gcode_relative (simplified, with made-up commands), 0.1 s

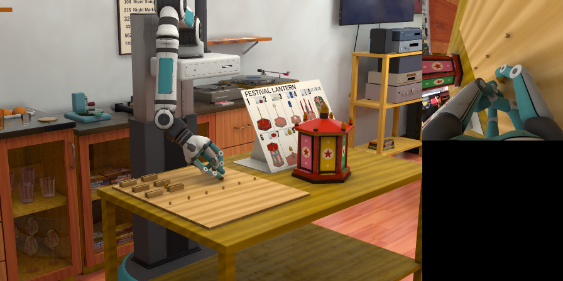R 552 -260 43, 65 41 -64, -75 22 -62, 24, tips 0 18 119, 21 -7 146, -14 -15 92, -13 18 146, 0 1 134. Base. Camera 1928 -1527 605, -73 65 -24, 67 75 0

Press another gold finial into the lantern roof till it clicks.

G91 G1 X-0.5 Y0.5 Z-4.1 A0.4 B0.3 C0.8 S29.5
